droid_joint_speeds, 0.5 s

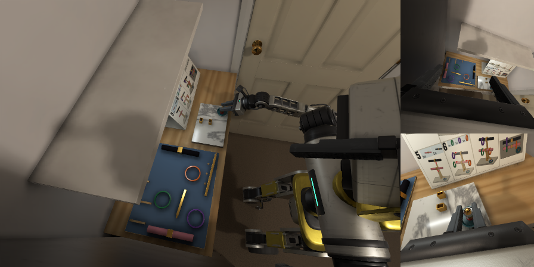R joints -43 29 41 127 -139 44 6, 333 -482 72, 79 -20 -58, -24 -97 1, 21. L joints 152 26 -68 75 -73 108 57, 317 91 681, 69 -27 -67, -21 -96 16, 110. Torso joints 421. Base. Camera 413 122 887, 3 -47 -88, -100 -5 -1

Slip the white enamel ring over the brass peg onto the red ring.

[0.03, -0.05, -0.10, -0.11, -0.05, -0.12, -0.06, 0.86, 0.00, 0.00, 0.00, 0.00, 0.00, 0.00, 0.00, 0.00, 0.000, 0.000, 0.000, 0.000]
